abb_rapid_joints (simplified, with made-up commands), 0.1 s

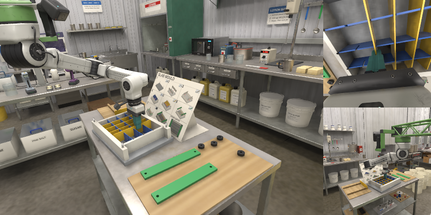R joints -44 71 104 109 -67 -84 -75, 697 -102 74, 0 -1 -100, -12 99 -1, 2. Torso joints 526. Base. Camera 385 -888 526, 46 79 -39, 85 -53 -7
MoveAbsJ [-43.8,70.6,103.5,109.0,-67.3,-83.9,-75.3], v10, fine, tool0;
g_MoveTo 1.8;
Set_torso [526.4];
Set_base [0.0,0.0,0.0];

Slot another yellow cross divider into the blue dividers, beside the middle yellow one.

MoveAbsJ [-43.6,70.5,104.8,108.1,-66.8,-82.5,-75.3], v80, fine, tool0;
g_MoveTo 0.0;
Set_base [0.0,-0.1,0.0];
